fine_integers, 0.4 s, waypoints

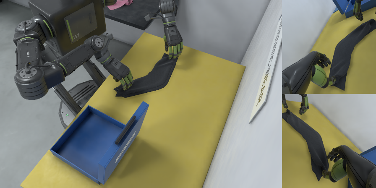R 385 -33 63, 4 -1 -100, 94 33 3, 42, tips 15 18 124, 21 75 125, 4 75 125, -13 75 122, -28 77 109. L 425 259 64, 4 -1 -100, -86 51 -4, 43, tips 15 -18 124, 21 -76 125, 4 -76 125, -12 -76 122, -28 -78 109. Base. Camera 921 -498 906, -40 44 -80, 74 67 0
38522,-3309,6342,18050,25301,273,4169,1485,1820,12397,2071,7465,12507,427,7514,12534,-1272,7546,12180,-2779,7730,10909,42544,25932,6431,-15328,27096,-509,4329,1479,-1760,12416,2109,-7583,12541,402,-7595,12492,-1234,-7635,12182,-2780,-7828,10909,0,0,0

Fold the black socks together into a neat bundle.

38529,-2867,6792,11631,28991,350,4189,1496,1801,12398,2069,7472,12505,429,7521,12530,-1270,7552,12176,-2775,7749,10908,43222,24119,6968,-8456,30018,-521,4345,1489,-1743,12417,2107,-7589,12538,404,-7602,12488,-1232,-7642,12178,-2776,-7847,10908,-1,-3,-1
